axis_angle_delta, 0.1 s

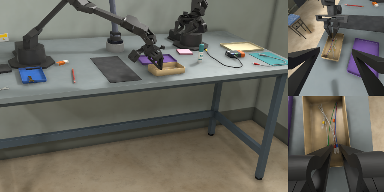R 403 40 813, 3 45 -89, 100 -10 -1, 14. L 339 188 948, 22 -72 -66, -98 -14 -17, 66. Camera 1806 -864 1416, -78 46 -41, 48 87 6

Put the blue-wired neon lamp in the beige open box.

right position: 0.0 0.4 2.6; rotation: -0.73 -0.08 -0.67 0.3; gripper: 2.5
left position: 0.0 0.0 0.0; rotation: 0.52 0.38 -0.77 0.1
